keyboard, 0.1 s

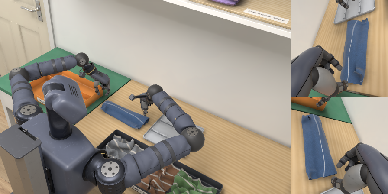R 42 1070 1227, 0 100 0, -26 0 96, 12, tips 15 27 124, 15 66 125, 6 43 74, -10 40 66, -21 40 59. L -181 1083 1371, -1 100 -3, -100 -1 2, 14, tips 15 -26 124, 15 -67 126, 7 -43 74, -10 -40 66, -21 -40 59. Camera 1183, 3 62 78, 100 -5 0

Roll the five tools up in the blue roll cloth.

L> d2 f6 s1 k1 e3
